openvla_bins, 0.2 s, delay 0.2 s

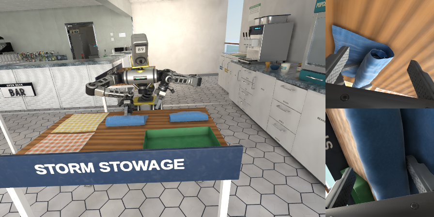R -264 68 1280, 2 84 -55, 6 54 84, 79. L -47 -27 1254, -37 89 29, 15 36 -92, 92. Base. Camera 1377, -6 -93 -38

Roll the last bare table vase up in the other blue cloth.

128 124 129 152 127 127 233 128 128 128 128 128 128 213 128 128 128
